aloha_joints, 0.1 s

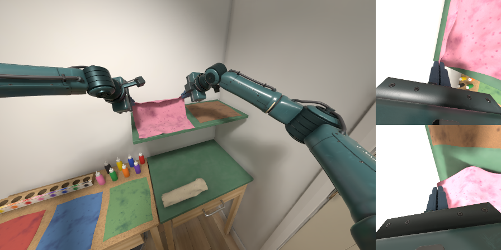R joints 93 33 -73 75 73 -53 -64, 700 -124 1282, 74 40 -55, -56 -10 -82, 2. L joints 125 28 -119 90 69 -47 -10, 654 107 1279, 82 -12 -56, -57 -10 -82, 2. Torso joints 507. Base. Head -12 30. Camera 118 -19 1460, 85 -18 -50, -21 -98 0
[2.178, 0.481, -2.075, 1.579, 1.197, -0.818, -0.175, 0.02, 1.615, 0.573, -1.267, 1.302, 1.277, -0.930, -1.117, 0.02, 0.507, 0.000, 0.000, 0.000, -0.209, 0.525]

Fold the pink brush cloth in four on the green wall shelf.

[2.196, 0.482, -2.106, 1.667, 1.090, -0.843, -0.038, 0.00, 1.591, 0.634, -1.277, 1.418, 1.212, -0.910, -1.042, 0.00, 0.509, 0.000, 0.000, 0.000, -0.209, 0.526]
